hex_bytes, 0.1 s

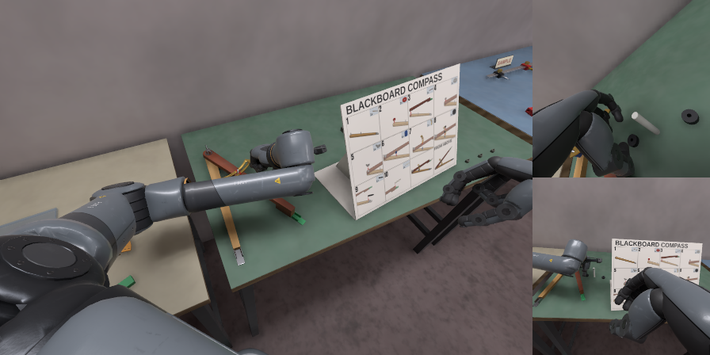R 308 328 224, -50 87 -4, -8 0 100, 25, tips 16 26 124, 25 67 125, 6 68 125, -13 40 66. L 0 536 486, -10 99 1, 52 6 -85, 20, tips 17 -21 107, 26 -72 109, 6 -44 74, -13 -40 67. Base. Head 25 49. Camera 570, 0 75 66, 100 0 0

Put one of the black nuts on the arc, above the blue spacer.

800800800800800800BD88008008008008008008008008008008008007F58058028017FB7CDCAC800800800800800800800800800800800800800800800800800
